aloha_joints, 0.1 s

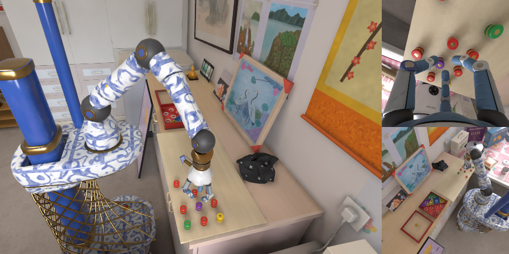R joints 22 41 -29 101 27 45 -65, 406 -325 63, 0 0 -100, 100 0 0, 31, tips 0 -24 147, 21 12 146, -20 12 147. Torso joints 524. Base. Camera 223 -821 723, 22 79 -56, 97 -25 4
[0.376, 0.709, -0.512, 1.765, 0.474, 0.792, -1.128, 0.22, 0.000, -0.024, 0.147, 0.021, 0.012, 0.146, -0.020, 0.012, 0.147, 0.524, 0.000, 0.000, 0.000]

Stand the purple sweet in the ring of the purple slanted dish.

[0.423, 0.739, -0.503, 1.721, 0.477, 0.796, -1.156, 0.22, 0.000, -0.024, 0.147, 0.020, 0.012, 0.146, -0.020, 0.012, 0.147, 0.524, 0.000, 0.000, 0.000]
